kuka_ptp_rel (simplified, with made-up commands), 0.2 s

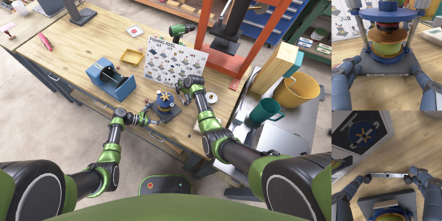R joints -7 22 63 22 -51 145, 645 -124 932, -1 -1 -100, -83 -55 1, 104, tips 0 -61 145, 12 57 147, -12 63 146. L joints 3 5 66 66 -89 -6, 532 41 934, 57 -69 -45, -79 -61 -7, 109, tips 0 63 146, 12 -63 147, -12 -63 147. Torso joints 816. Base. Camera 94 -2 1802, 46 -1 -89, -2 -100 0

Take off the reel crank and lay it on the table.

R: PTP_REL {A1 0.01, A2 -0.21, A3 1.48, A4 -0.36, A5 -1.18, A6 0.58}
R: GRIP(112.1)
R: SET_thumb({thumb_x 0.0, thumb_y -3.4, thumb_z 0.0})
R: SET_index({index_x 0.0, index_y 2.8, index_z 0.1})
R: SET_middle({middle_x 0.0, middle_y 2.6, middle_z -0.2})
L: GRIP(110.2)
